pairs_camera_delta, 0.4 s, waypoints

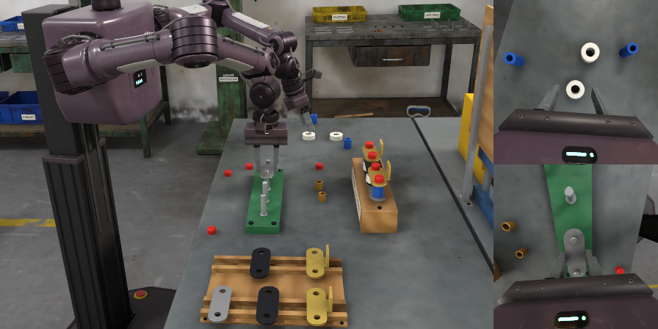R 55 7 1470, 4 91 41, -100 0 10, 35. L 202 -132 1804, 38 82 43, 15 40 -90, 62. Base. Camera 684, -4 -91 -41

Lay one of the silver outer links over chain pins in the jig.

R: position x=+2 y=+28 z=+14 rotation rx=+0.2 ry=+0.1 rz=-0.3 grip=-35 | L: position x=+0 y=+0 z=+0 rotation rx=-0.1 ry=+0.0 rz=+0.1 | base forward=+0 left=+0 turn_left=+0.0
